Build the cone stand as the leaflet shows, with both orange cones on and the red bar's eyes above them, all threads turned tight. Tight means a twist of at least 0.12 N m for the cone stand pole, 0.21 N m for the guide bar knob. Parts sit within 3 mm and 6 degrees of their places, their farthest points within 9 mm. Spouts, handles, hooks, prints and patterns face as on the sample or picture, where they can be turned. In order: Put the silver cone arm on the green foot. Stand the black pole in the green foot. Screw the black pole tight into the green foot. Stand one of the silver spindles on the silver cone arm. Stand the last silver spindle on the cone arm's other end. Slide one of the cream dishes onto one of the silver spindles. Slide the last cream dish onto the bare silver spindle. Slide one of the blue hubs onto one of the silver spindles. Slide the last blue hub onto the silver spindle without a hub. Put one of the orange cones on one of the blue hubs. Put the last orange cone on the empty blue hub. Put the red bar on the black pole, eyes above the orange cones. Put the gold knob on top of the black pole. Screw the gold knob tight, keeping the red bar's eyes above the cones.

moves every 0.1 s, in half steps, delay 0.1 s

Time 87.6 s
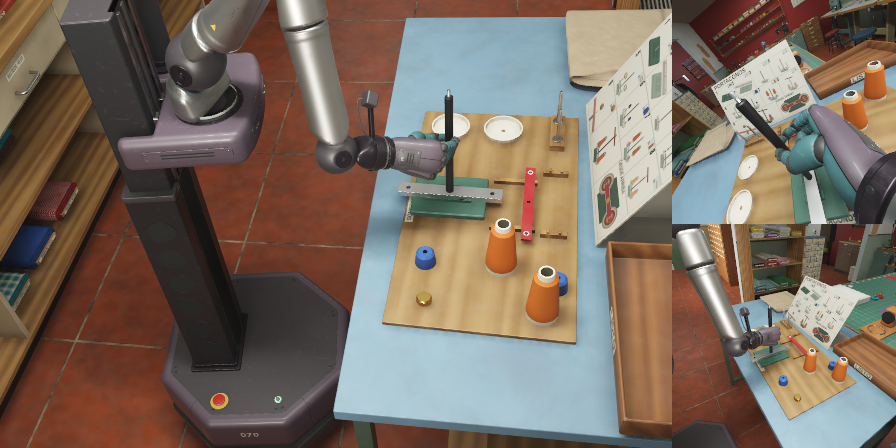C547 R525757533554542573580500440001t514537623i516560626m507545563r490543556l478541551e463655536

R496500500500530500500
R497500499
hold
hold
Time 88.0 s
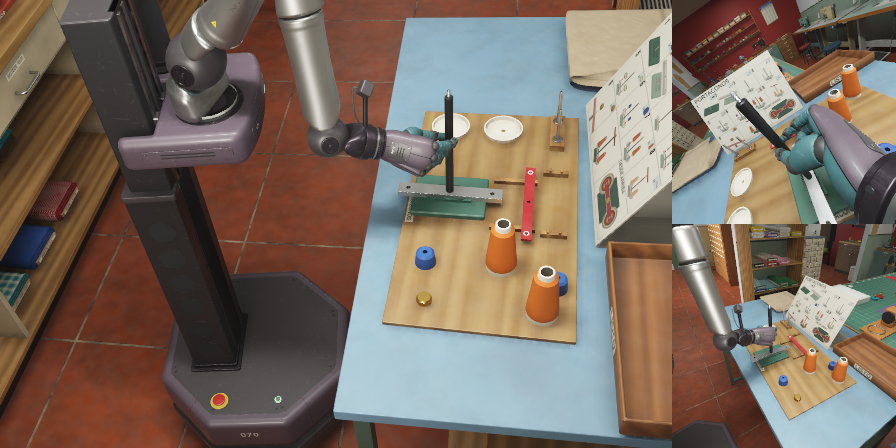C547 R524757533566543562568500427000t514537623i516560626m507545563r490543556l478541551e462653540

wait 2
Rt508530485i508461478m500500499
Rt507523490i506467484r500500499l500501500
Rt506515495i504475490m500501499l500501499
Rt505509498i502482494
Rt505507499i502485495
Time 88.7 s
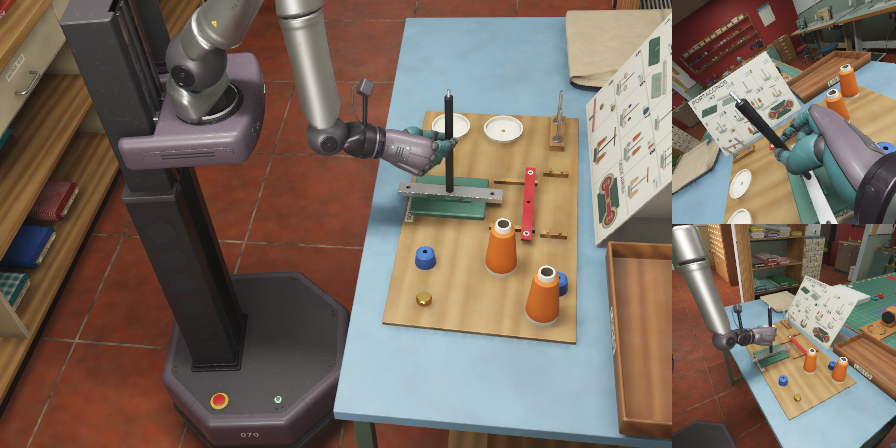C547 R524757533567543561567500426002t514536623i516560626m507545562r490543555l478542550e462653540

Rt504505499i501488496l500500501
R498498501i501490497m500499501r500500501
Rt502505499i501492497m500499502l501499502
Rt502504499i501493498m500499503r500499502
Rm500499503r500499503l501499502
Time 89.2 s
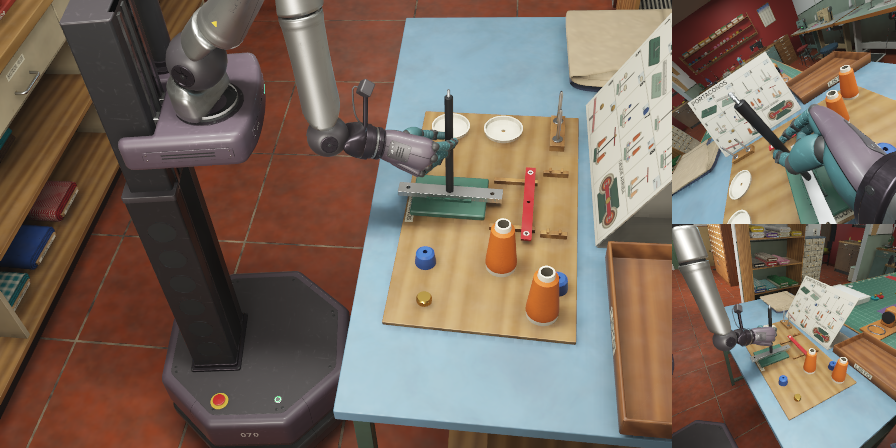C547 R525757533567543561567500426004t515533624i516559626m507545563r490543556l478542551e462653540

Rt501503499i501494498m500499503r500499503l501499502
Rm500500503l500499503
Rr500499502
Rt501502500i501495499
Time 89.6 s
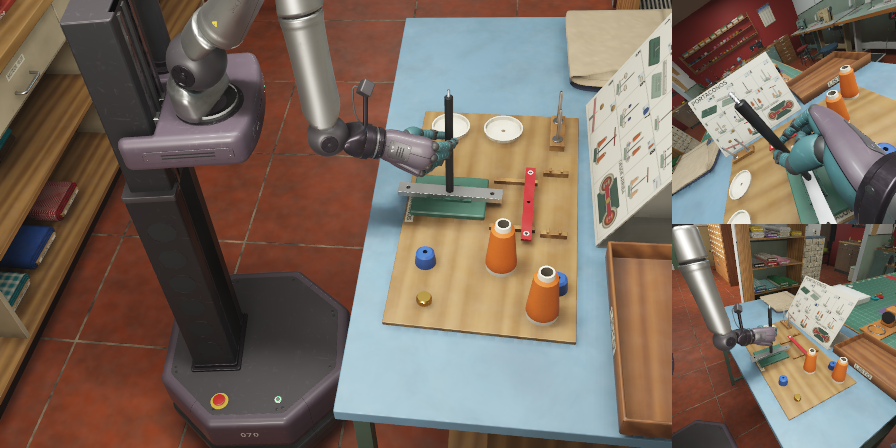C547 R525757533567543561567500426004t515533624i516559626m507544567r490542560l478540555e462653540

Rt500501500i500498500m500500499r500500499l501500499
Rt500499500i500501500l500500499
Rt500497500i499503500
Rt500495500i499505499
Rt500491500i499511499m500500502r500500502l501500502
Rt500495500i500508499l501498503
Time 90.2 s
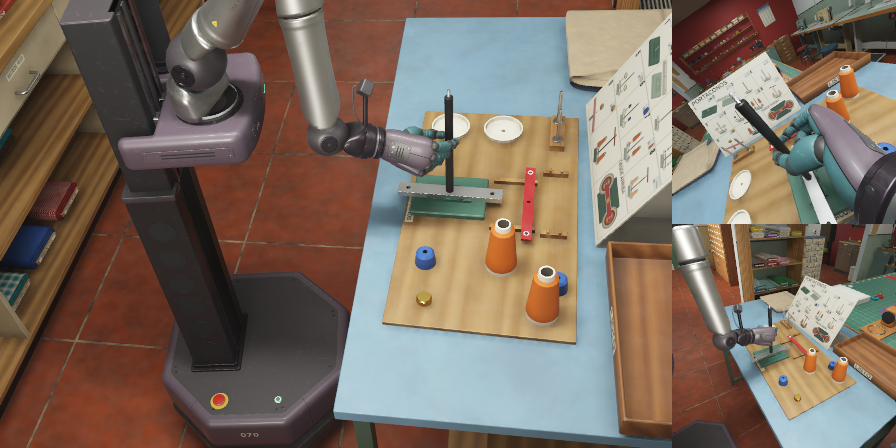C547 R524757533567543561567500426009t515530624i515562626m507544566r490542559l478540554e462653540

Rt500497500i500504500
R495498496m499500502r500500502l501499503
R480492482m499500505l500500502
R465480466m500500502r500500502
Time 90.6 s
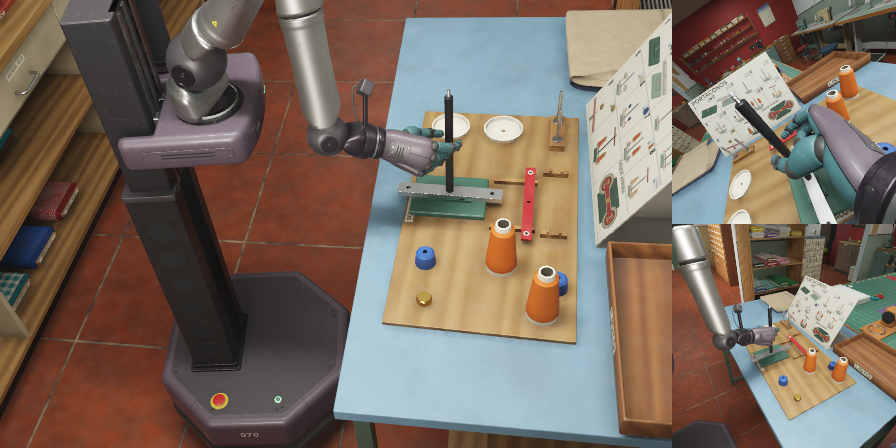C547 R524757533567543561567500426018t515524624i515570626m507544568r490542561l479538557e462653540

R465458447495498503500m500500502r500500502l500500501
R484440437488496507500m500500502l500500501
R540436440477490516500r500500502l500500501
R596444450465486524500m500500502
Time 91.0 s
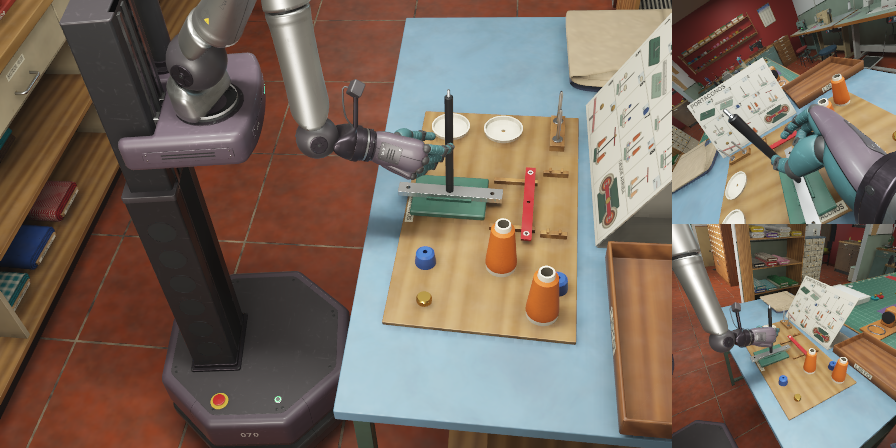C547 R520751526566545560568499426018t515524624i515570626m506544572r490542564l479539559e456648540

R640454467458482531500m500500502r500499501
R655466488452482532500r500499501
R647486531450482533500
R631508574452482532500
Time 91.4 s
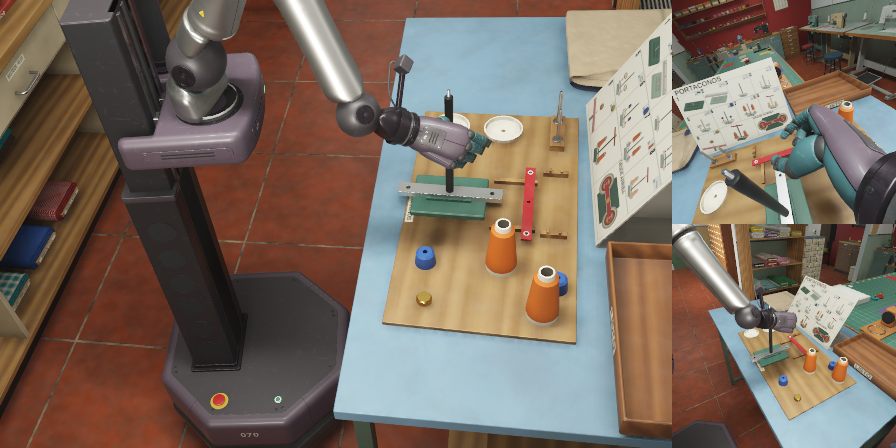C547 R542744519549570552576495435018t515524624i515570626m506543574r490541565l478539559e454645549

R612524605455482530500
R599532615457484529500e553530573
R593536616459484525500e563542605
R591536616461484524500e571566649
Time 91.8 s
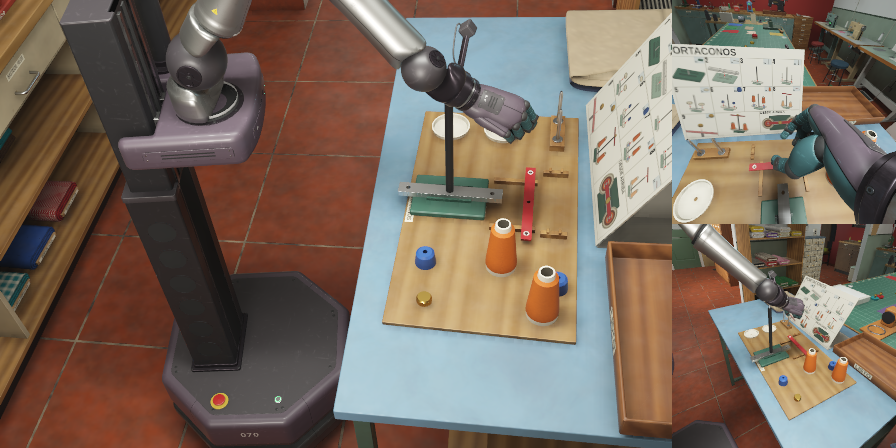C547 R558748532531587539583495444018t515524624i515570626m506543574r490540566l478539559e460647556

R592538617459484525500
R595538622459484528500
R590538623458484526500
R582540614461486524500
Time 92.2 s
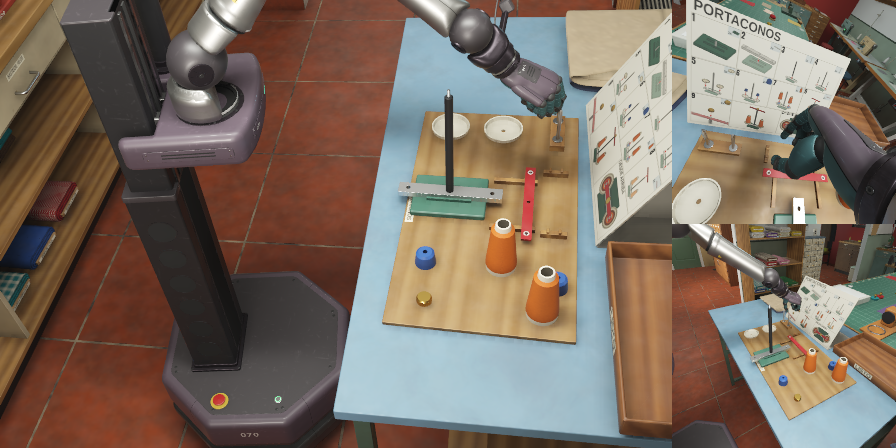C547 R576756553512598517589497455018t515524624i515570626m506543574r490540566l478539559e474668590

R563548590469488519500
R539560556481494512500
R517558527
R504538507
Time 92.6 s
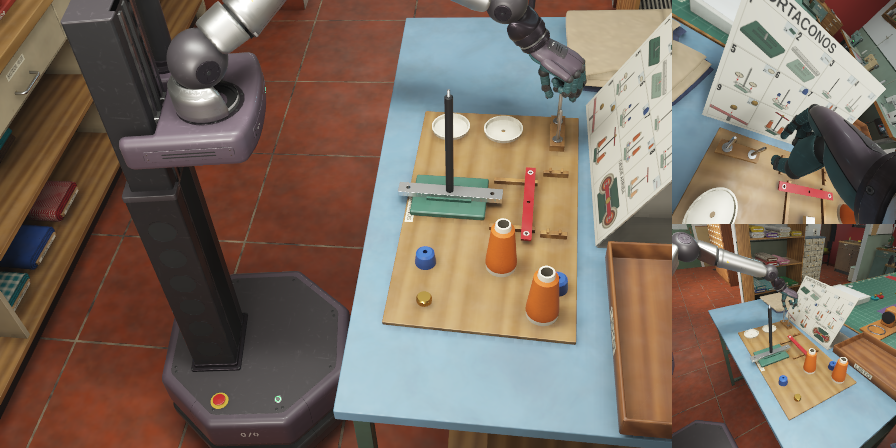C547 R585764567501600501592500461018t515524624i515570626m506543574r490540566l478539559e479683601

R498516501500500500500
hold
hold
hold
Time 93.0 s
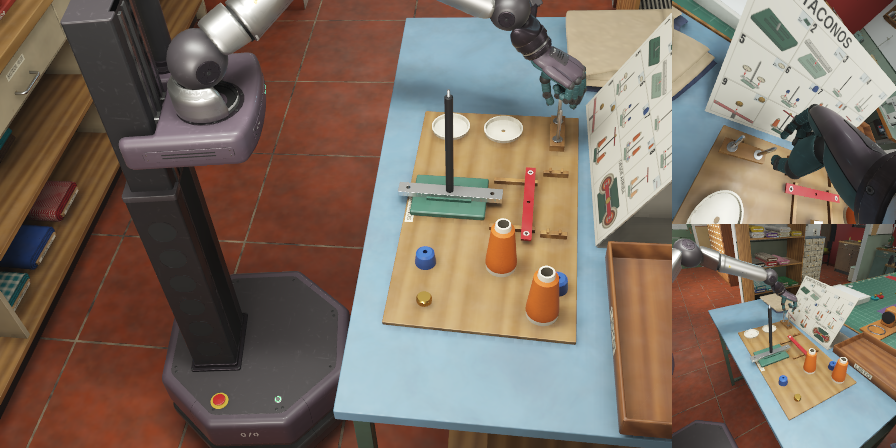C547 R586769568500600500592500461018t515524624i515570626m506543574r490540566l478539559e480686602

hold
hold
R498500497
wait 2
R498516497500498500500t500502500i500497500
R497532495t500503499i500496499m500500498r500500499l501501499
R497540495t500502500m500500499r499500500l501500500
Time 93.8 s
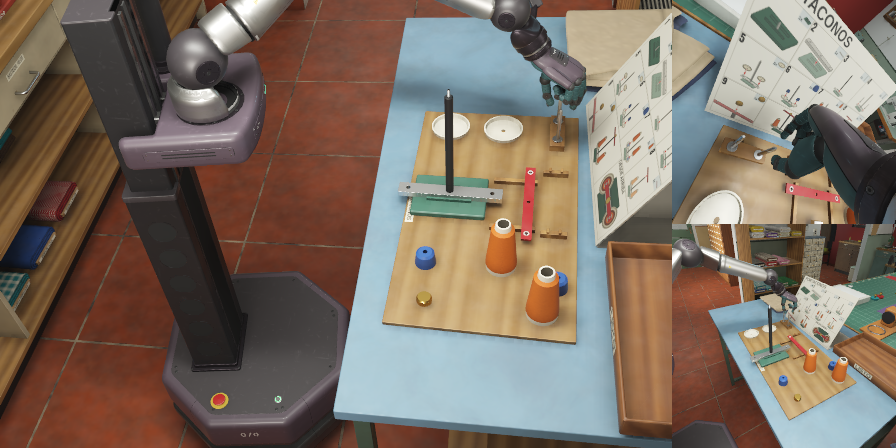C547 R586770568500600500592500462016t515525624i515568626m506543574r490540566l478539559e481687601

R498536497t500503500i500497500m500500498r500500499l500500499
R499524498t500500501i500499500m500500501r500500501l500500501
Rt500501500i500498500m500500499r500500499l500500499
Ri500501500m500500502r500500501l500500501
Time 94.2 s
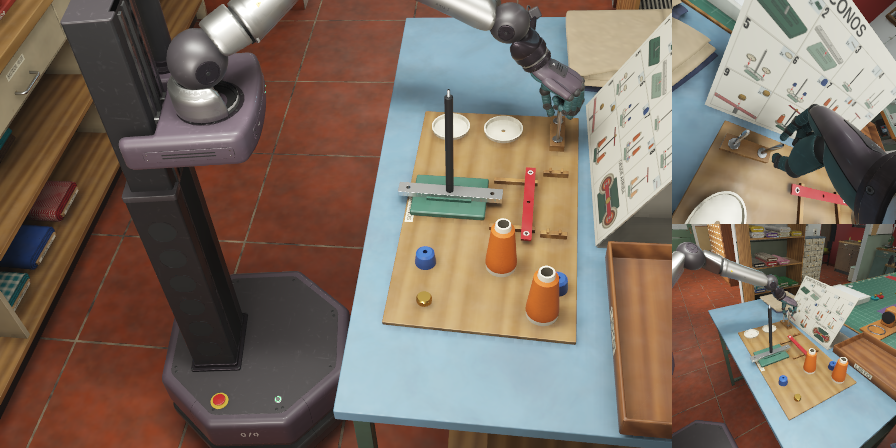C547 R586776567500600500592500462012t515528624i515565625m506543573r490540565l479539559e482689601

Rm500500501
R496498498
Rt500499500
hold
Rt500504500i500496500
hold
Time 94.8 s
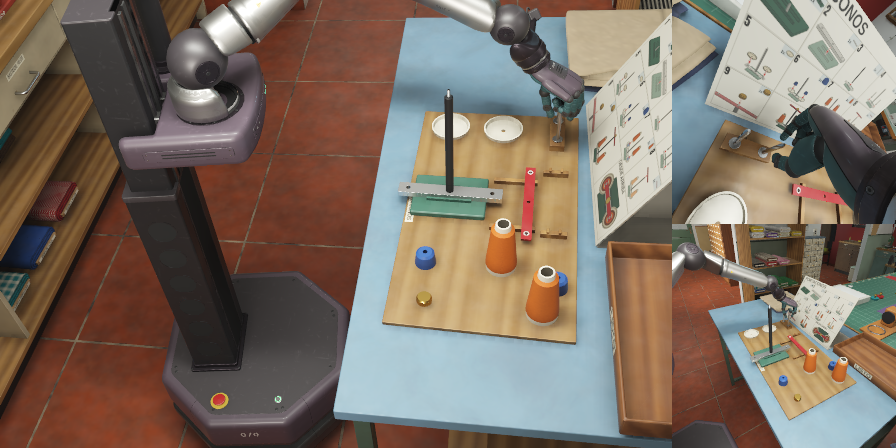C547 R586776567500600500592500462013t515527624i515566625m506543574r490540566l478539560e482689601

Ri500495500
Rt500504500i500495500
Ri501495500
Rt500503500i501495500
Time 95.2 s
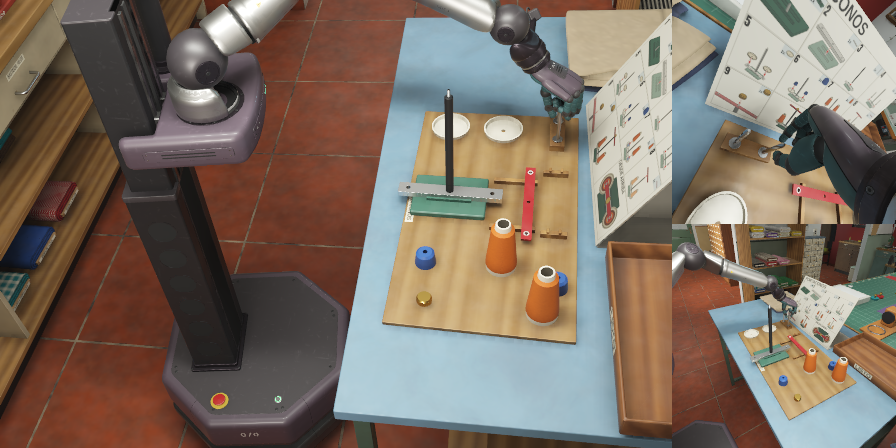C547 R586776567500600500592500462006t515532624i515561625m506543574r490540566l478539560e482689601

Rt500504500i501495500
Ri500495500
Rt499504500i500495500
Rt500502499i500497499
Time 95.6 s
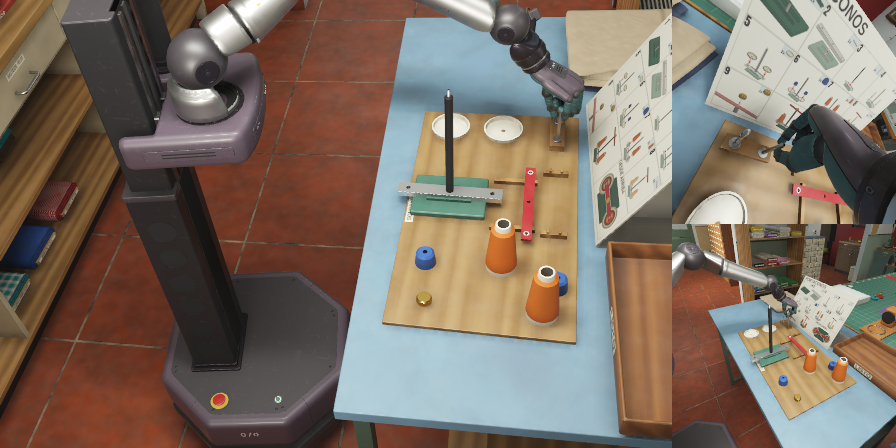C547 R586776567500600500592500462000t515535624i516556626m506543574r490540566l478539560e482689601

Rt500503499m500500498r500500498l501501498
Ri501497498m500500497r500500497
Rt501505499i501495499m500500497l501500497
Rm500500497r500500497l500500498
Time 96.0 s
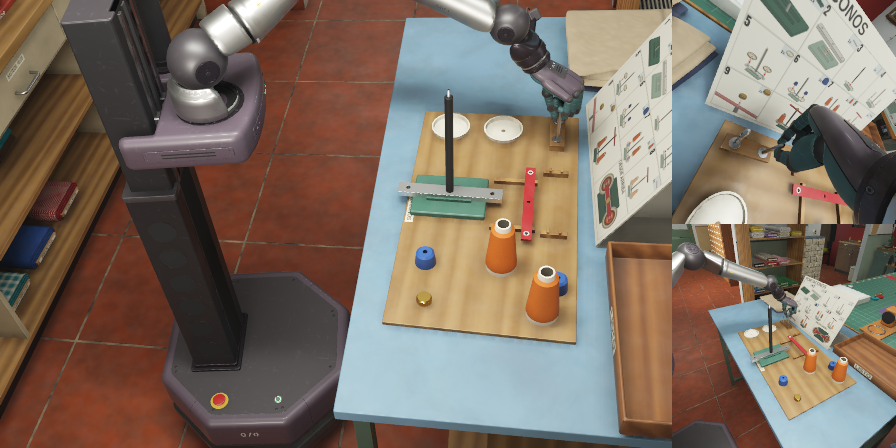C547 R586776567500600500592500462000t515536624i516555626m506543572r490540564l479540558e482689601

hold
hold
hold
R498478497e495500508
R493456493500504500500e490490511
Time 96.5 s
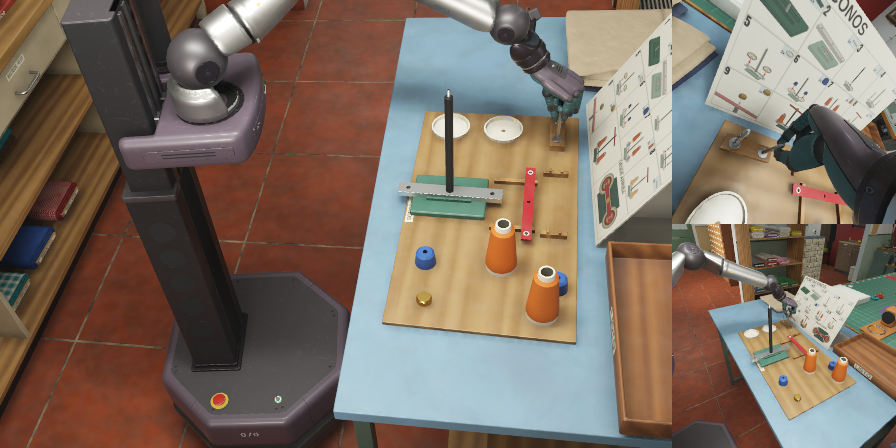C547 R586776567500600500592500462000t515536624i516555626m506543570r490540562l479540556e482689601

R471444473500516500500e479476520
R444446448500534500500
R414460419500550500500
R395472403500562500500
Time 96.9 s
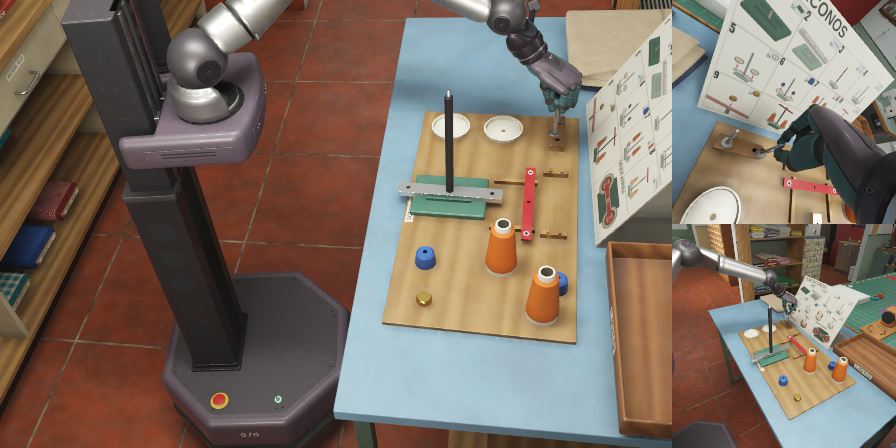C547 R581768562500600500587500452000t515536624i516555626m506543570r490540562l479540556e477685606

R386480392500570500500
R382484390500572500500
R386486392498570501500
R393490399498566501500e494530525
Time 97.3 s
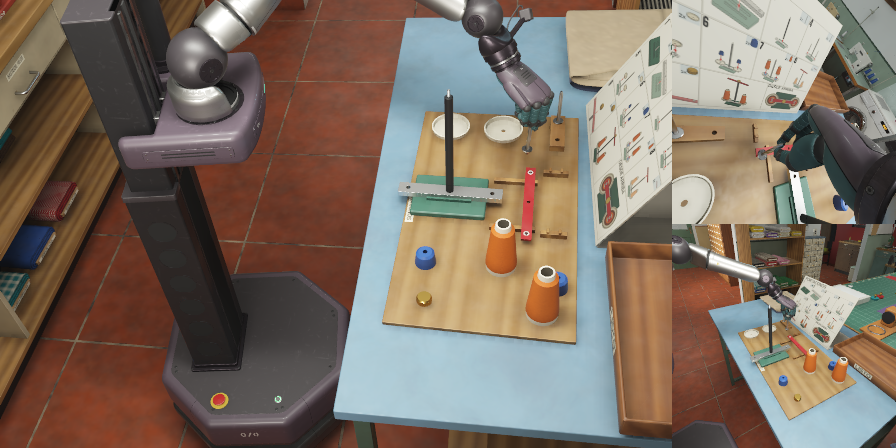C547 R565765547500600500566500425000t515536624i516555626m506543570r490540562l479540556e474684611

R409498413498558501500e502534518
R425508429500548500500e508534509
R450522453500530500500
R471534473
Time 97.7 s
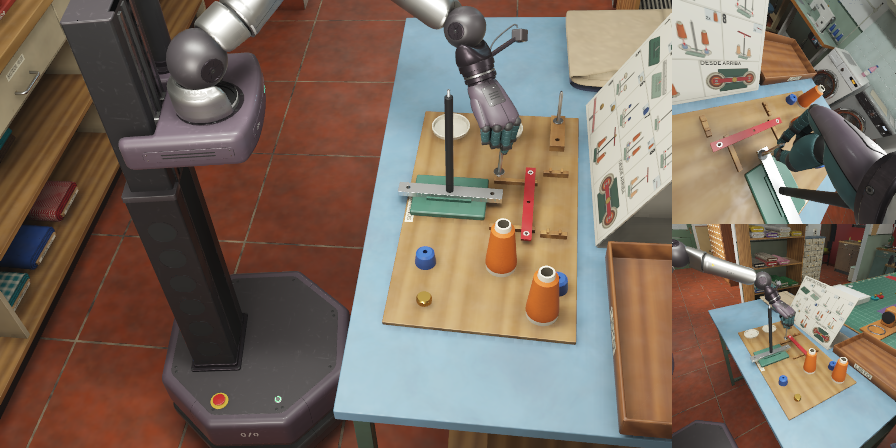C547 R549764532501600500537500407000t515536624i516555626m506543570r490540562l479540556e473688614

R488528489498506501500
hold
R498506497
hold
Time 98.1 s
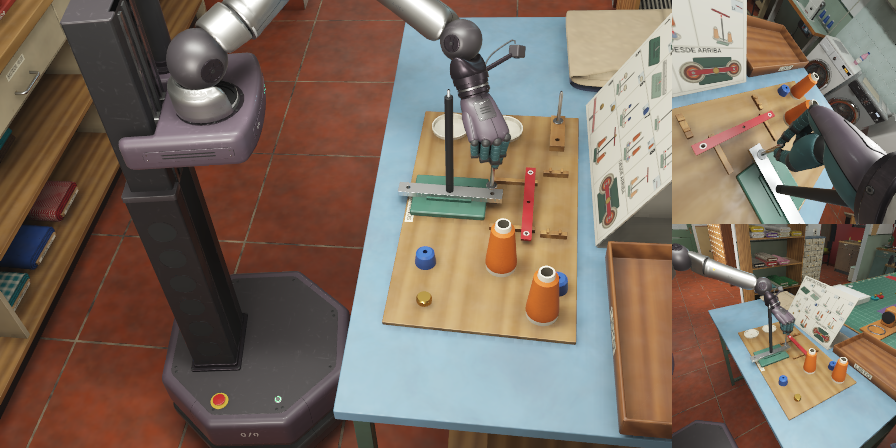C547 R546769529500600499530499405000t515536624i516555626m506543570r490540562l479540556e474692614

hold
hold
R499502498
R499502498499500498500
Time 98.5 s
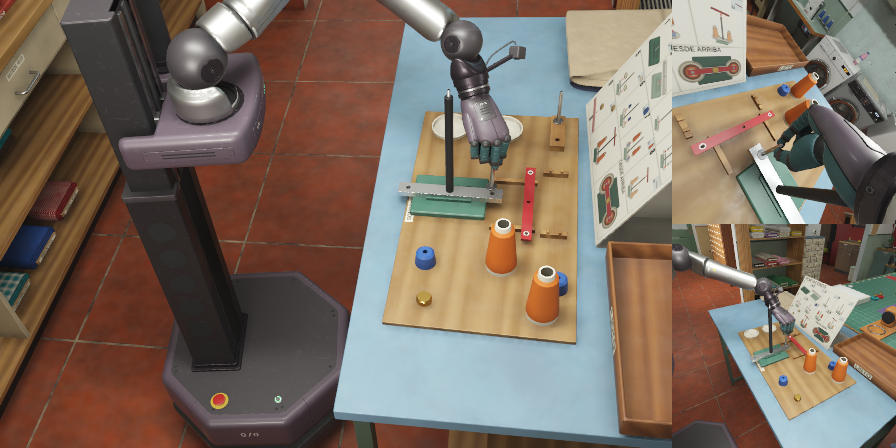C547 R546769529500600499530499405000t515536624i516555626m506543570r490540562l479540556e474692614

R499502498
hold
R497500499501500497500
hold
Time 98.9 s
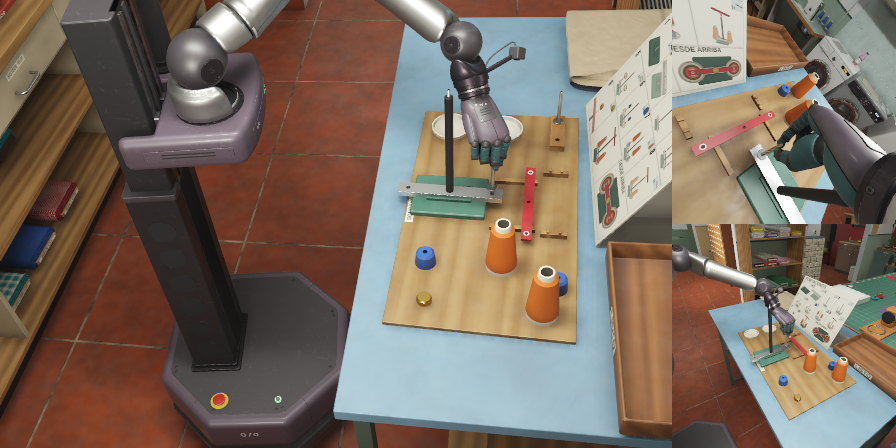C547 R546770529501600499530499405000t515536624i516555626m506543570r490540562l479540556e474693615

hold
hold
R498500497
R498500497498500501500
R498502497
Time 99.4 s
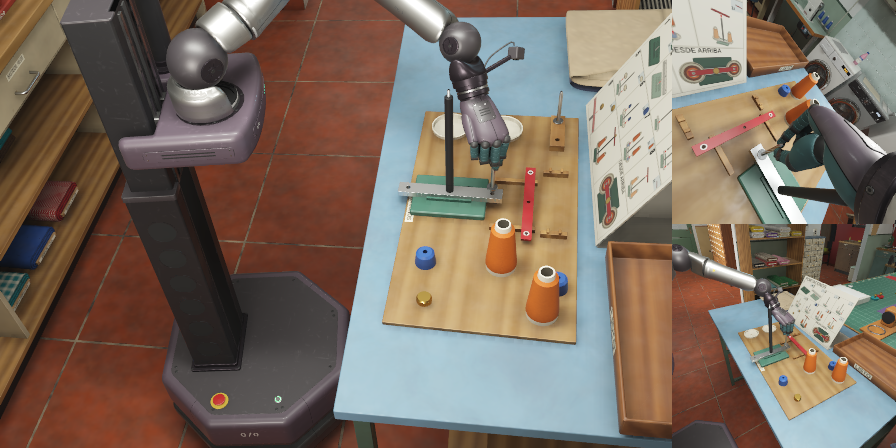C547 R546770529502600499530499405000t515536624i516555626m506543570r490540562l479540556e474692615

R498504497
R498508497
R498510497499500498500
R499508498
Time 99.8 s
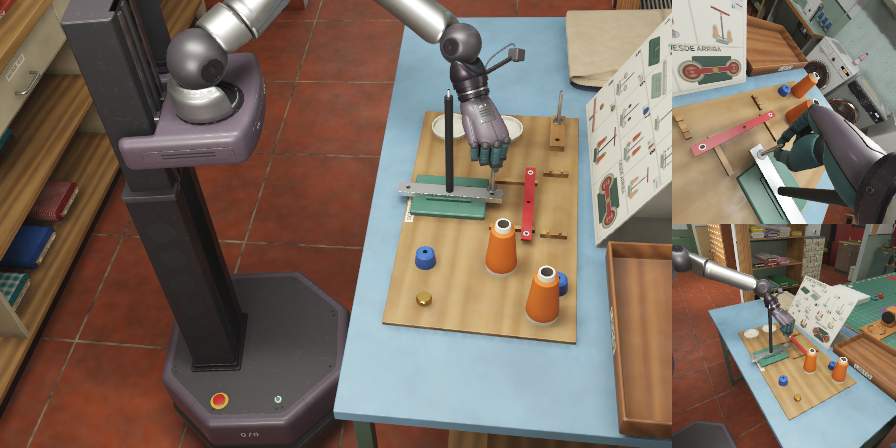C547 R546771529501600498530498405000t515536624i516555626m506543570r490540562l479540556e474693615

hold
hold
hold
hold
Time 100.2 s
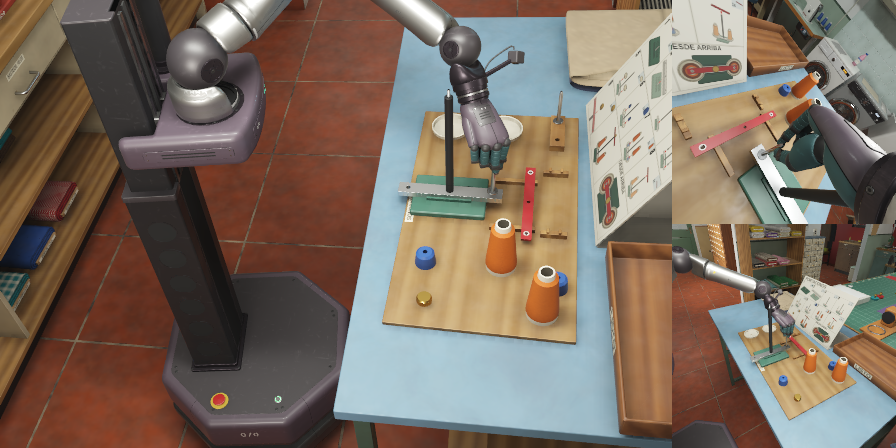C547 R546772529502600498530497405000t515536624i516555626m506543570r490540562l479540556e474694615

hold
R496500498
R496504498
R497506499
R499506498
R499504498
hold
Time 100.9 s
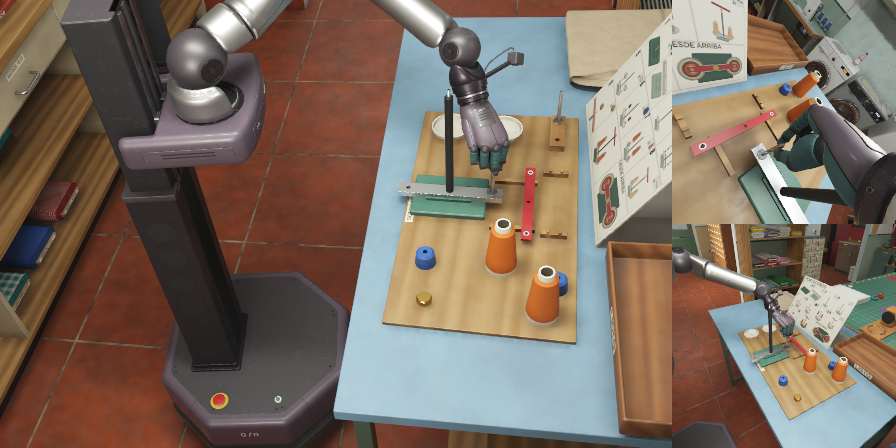C547 R546773529502600498530497405000t515536624i516555626m506543570r490540562l479540556e475694615

hold
hold
Rt500502499i500498499
Rt501500500i500499500
Rt500498500i500502500
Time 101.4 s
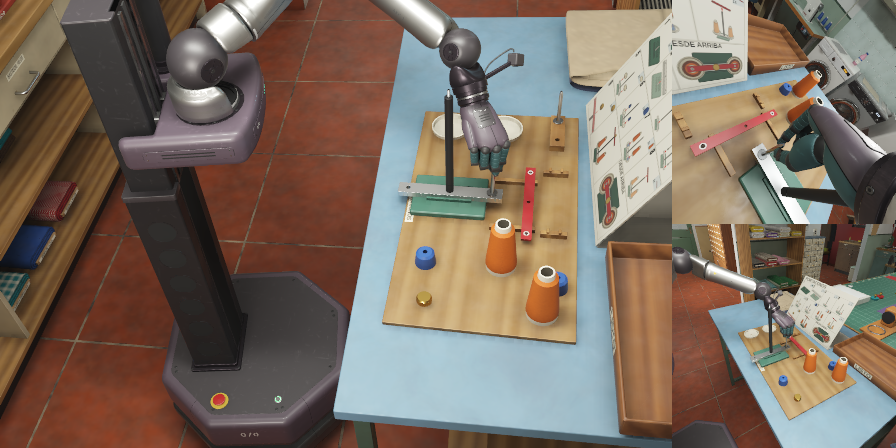C547 R546774529502600498530497405000t515536624i516555626m506543570r490540562l479540556e475695615

Rt500496500i500504500
Rt500490500i499513499m500500501r500500501l500500501
Rt500491500i499511499m500500502r500500502l500500502
Rt500496500
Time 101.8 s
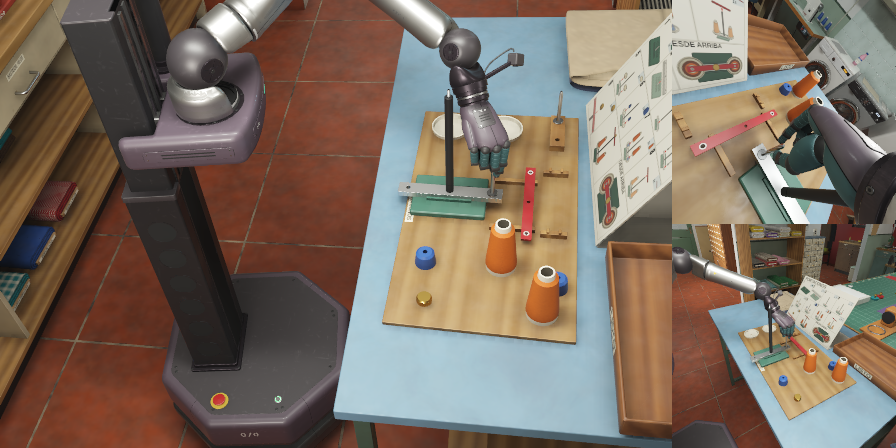C547 R546774529502600498530497405012t515527625i516565626m507543570r490540563l478540557e475695615

Ri500502500m500500502r500500502l500500502
Rm500500502r500500502
Ri500499500m500500502r500500502
R498486497m500500502l501500501
R499462498
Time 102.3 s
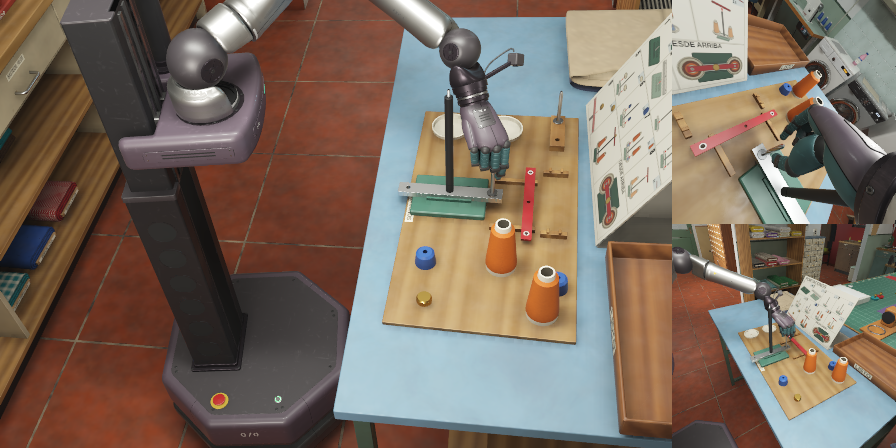C547 R546773529502600498530497405013t515527625i516567625m507543573r490540565l478540559e475695615

R512440504500496500500
R533430519502488499500
R556440545502474499500e492472495
R575462578504460500500e490476499
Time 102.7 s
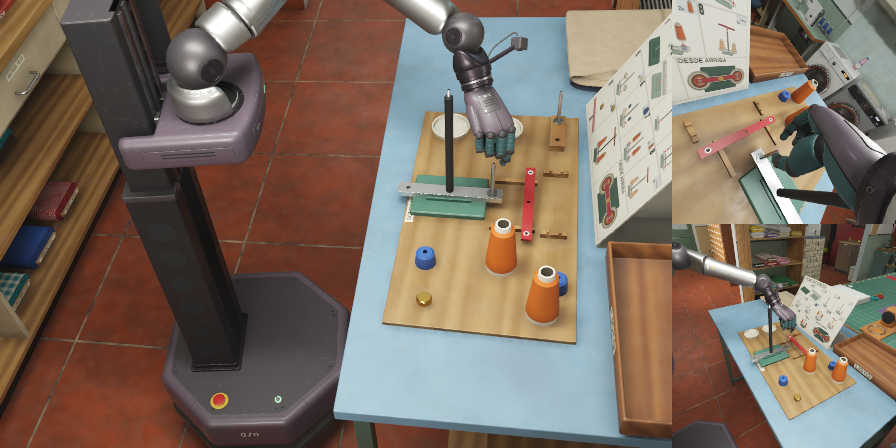C547 R549764531502600498534497406013t515527625i516567625m507543574r490540566l479539559e473691615

R584482605504450500500e490478499
R591494620503444498500e492478495
R590498623505442497500e498480489
R591498625505442497500
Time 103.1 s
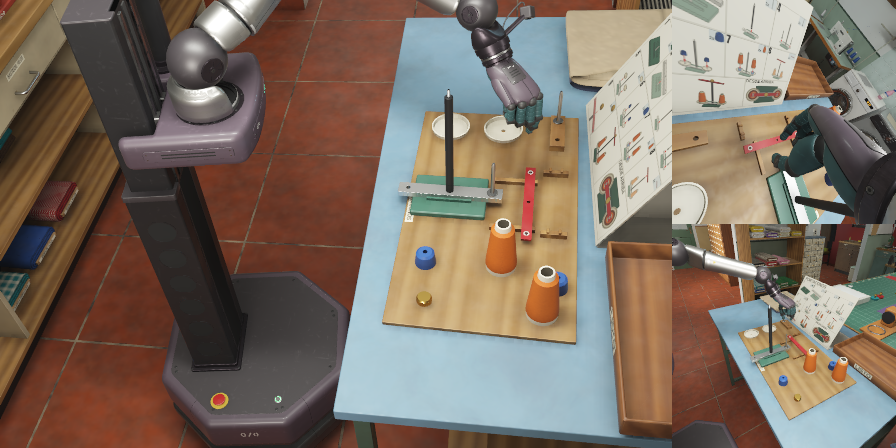C547 R564761548502600501559499419013t515527625i516567625m507543574r490540566l479539559e472687614

R590498623505442497500
R589498621505442497500
R582502614505446497500
R574508600505452497500
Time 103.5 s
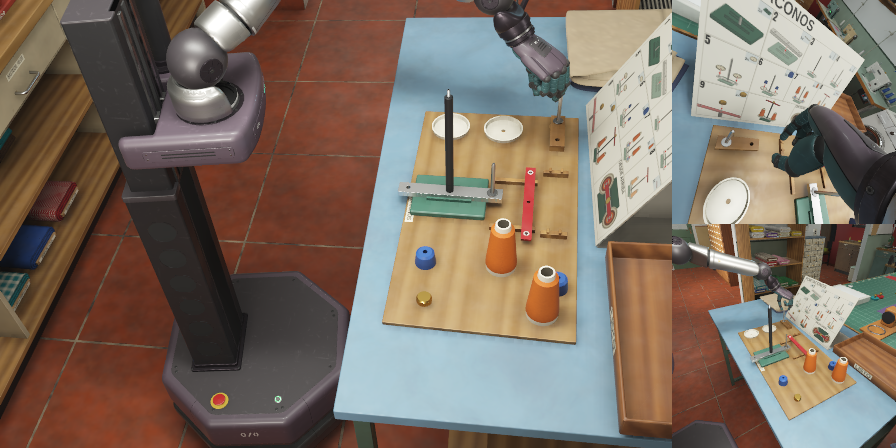C547 R579761569502600504582500443013t515527625i516567625m507543574r490540566l479539559e473685611

R556522576505462497500
R534540547503476498500
R515544521e517530494
R503532505e510524501
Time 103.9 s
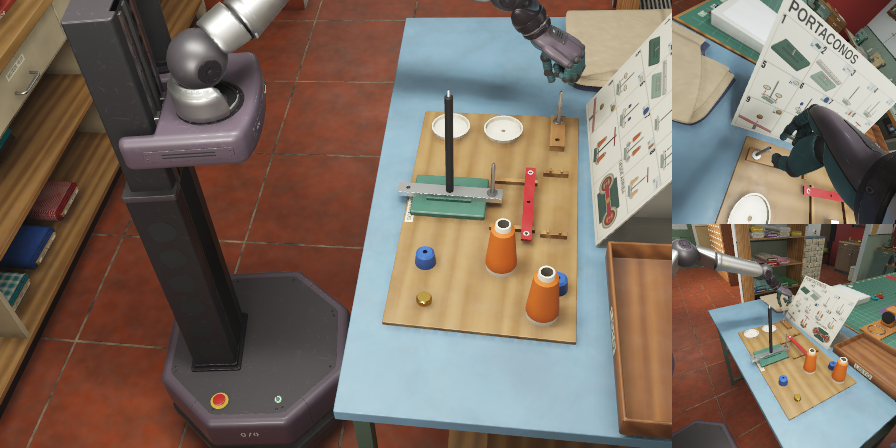C547 R589766582502600506592500461013t515527625i516567625m507543574r490540566l479539559e478687606

hold
hold
hold
hold
R499516498
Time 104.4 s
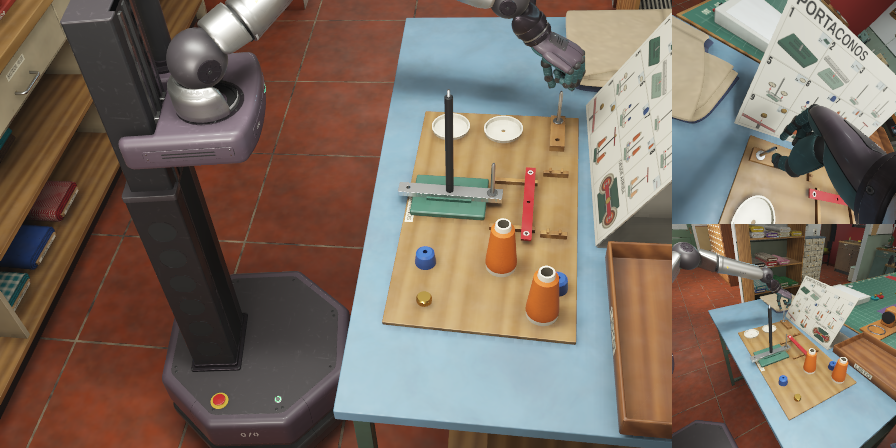C547 R589769582502600506593500462013t515527625i516567625m507543574r490540566l479539559e479689606

R499532498
R498540497
R498534497
R498520497
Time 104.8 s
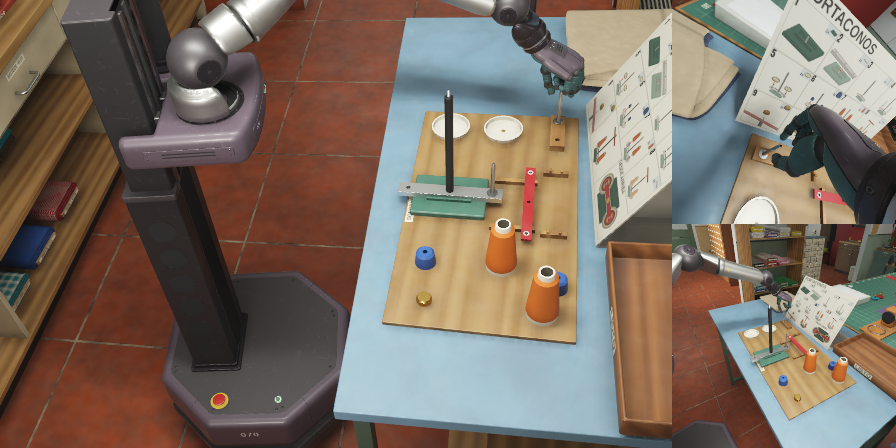C547 R589774582502600506593500462013t515527625i516567625m507543574r490540566l479539559e480692606

hold
hold
R497500499
hold
hold
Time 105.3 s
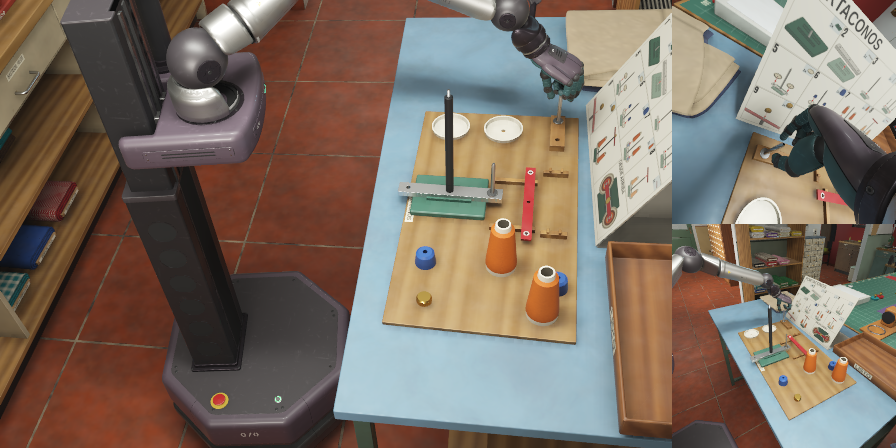C547 R589776582502600506592500462013t515527625i516567625m507543574r490540566l479539559e480693606

hold
Rt500505500i500496500
hold
Rt500505500i500496500
Rt500505500i500495500
Rt500505500i500495500
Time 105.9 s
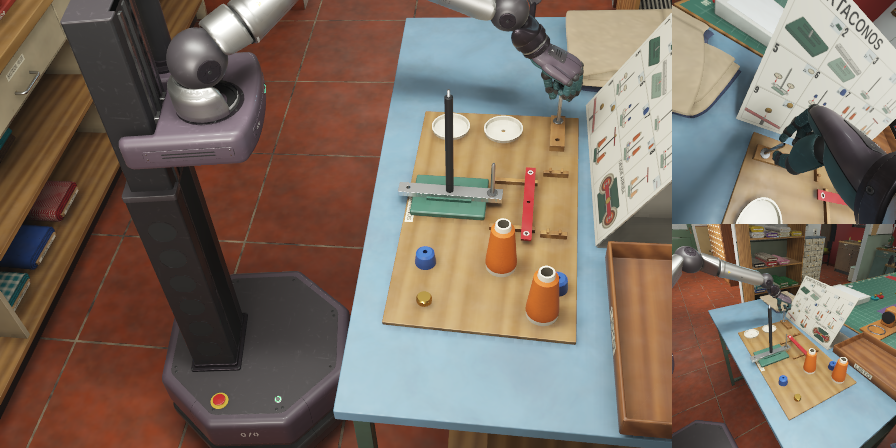C547 R589776582502600506593500462007t515532625i516563625m507543574r490540566l479539559e480693606

Rt499505500i500495500
Rt500505500i501495500
Rt500505500i501495500
Rt500502499i500498499
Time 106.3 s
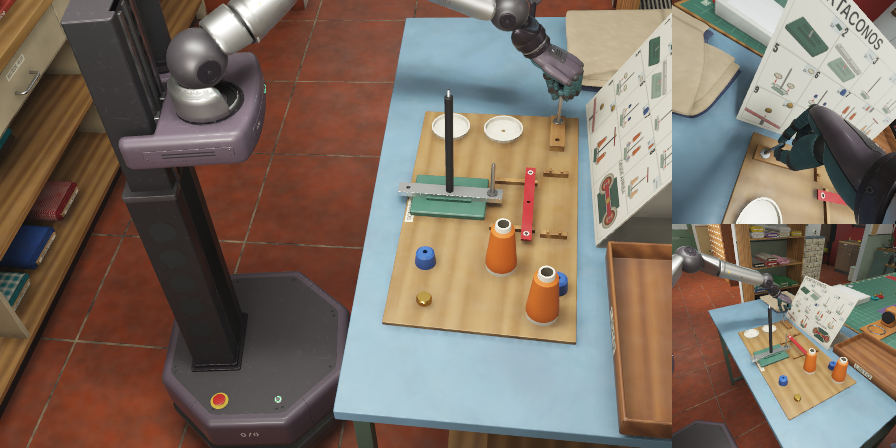C547 R589776582502600506593500462000t515537625i516558626m507543574r490540566l479539559e480693606

Rt500504498i500496498m500500498r500500498l500500499
Rm500500497r500500497l500500498
Rt501506499i501494499l500500497
Ri501495499m500500497r500501498
